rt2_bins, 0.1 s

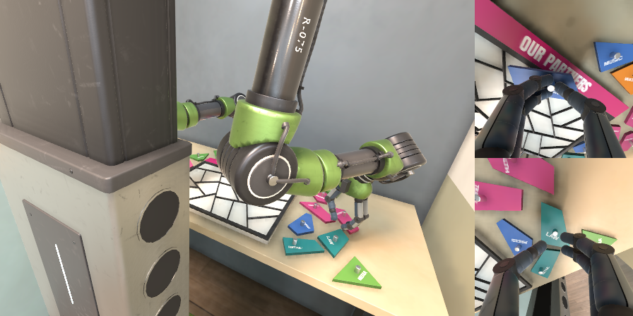R 325 -335 881, 0 1 -100, -46 -89 -1, 21, tips 0 -20 145, 12 18 146, -12 18 146. L 521 37 879, 2 0 -100, 50 -87 0, 1, tips 0 9 145, 12 -9 147, -12 -9 146. Base. Camera -284 -296 1267, 83 40 -40, 46 -88 8

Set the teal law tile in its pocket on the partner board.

0 128 128 124 128 128 128 212 128 128 128 128 128 128 128 128 128 116 128 126 126 127 117 255 128 128 128 128 128 128 128 128 128 128 128 128
